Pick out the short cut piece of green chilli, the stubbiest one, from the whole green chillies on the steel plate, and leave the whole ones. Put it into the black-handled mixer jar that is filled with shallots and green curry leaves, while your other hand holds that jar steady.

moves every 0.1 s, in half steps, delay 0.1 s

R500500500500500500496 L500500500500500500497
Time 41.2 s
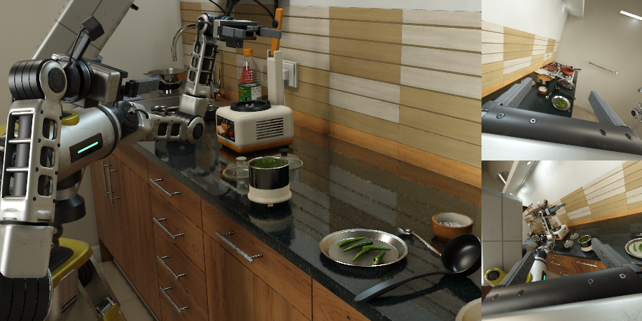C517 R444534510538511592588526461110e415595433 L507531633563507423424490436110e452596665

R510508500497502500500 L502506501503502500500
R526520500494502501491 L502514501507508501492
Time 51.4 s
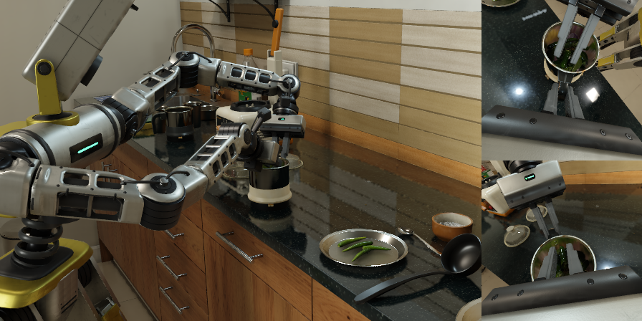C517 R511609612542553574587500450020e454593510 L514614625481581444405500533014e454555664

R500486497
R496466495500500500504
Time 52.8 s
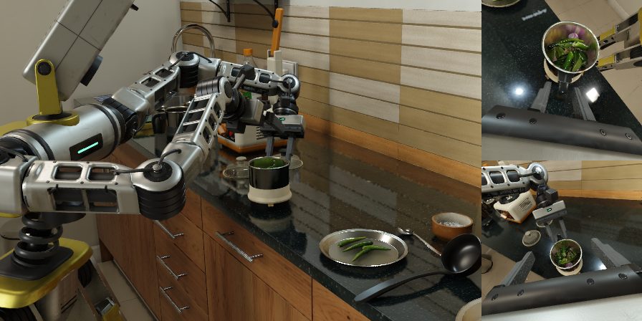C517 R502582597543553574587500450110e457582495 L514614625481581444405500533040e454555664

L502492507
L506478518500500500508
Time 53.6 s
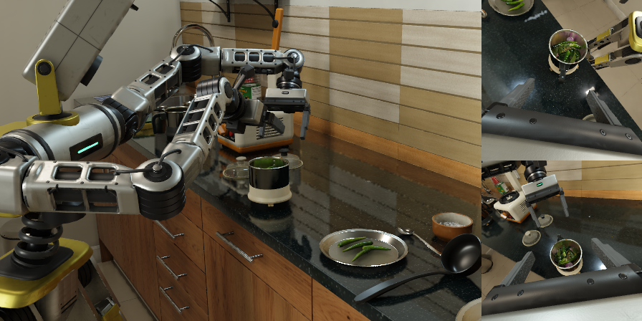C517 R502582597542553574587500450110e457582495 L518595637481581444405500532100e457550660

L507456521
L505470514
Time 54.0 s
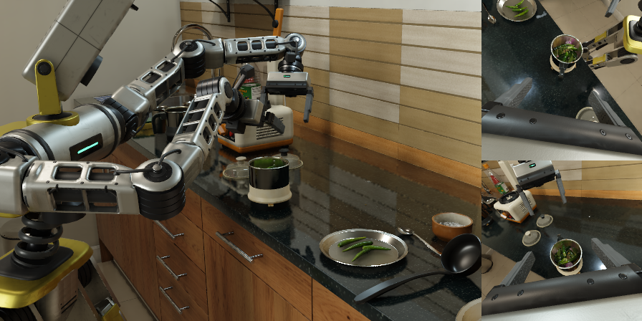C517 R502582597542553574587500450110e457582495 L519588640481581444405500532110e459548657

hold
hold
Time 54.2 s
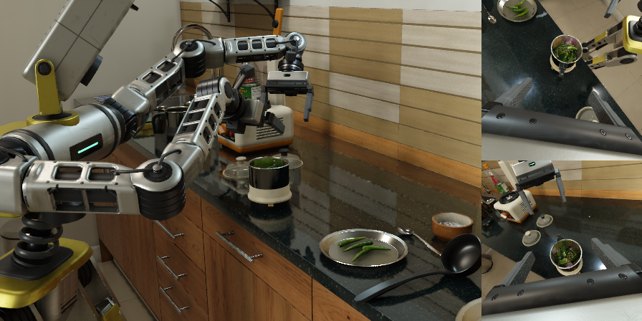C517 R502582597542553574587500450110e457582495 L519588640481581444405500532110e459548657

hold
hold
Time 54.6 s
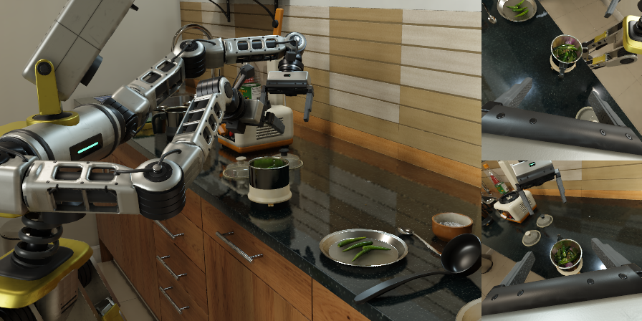C517 R502582597542553574587500450110e457582495 L519588640481581444405500532110e459548657

hold
hold
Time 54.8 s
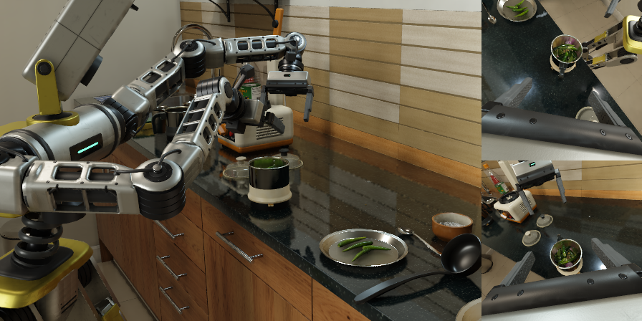C517 R502582597542553574587500450110e457582495 L519588640481581444405500532110e459548657

hold
hold
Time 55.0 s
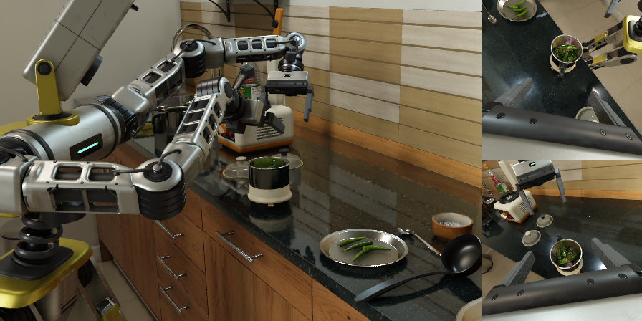C517 R502582597542553574587500450110e457582495 L519588640481581444405500532110e459548657

hold
hold
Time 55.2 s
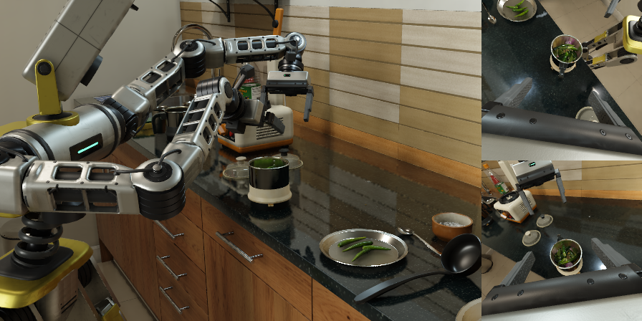C517 R502582597542553574587500450110e457582495 L519588640481581444405500532110e459548657

hold
hold
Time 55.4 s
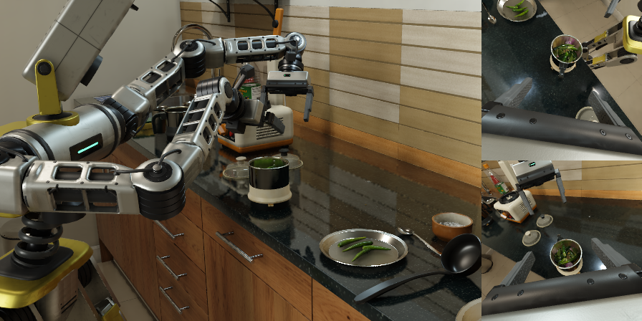C517 R502582597542553574587500450110e457582495 L519588640481581444405500532110e459548657

done
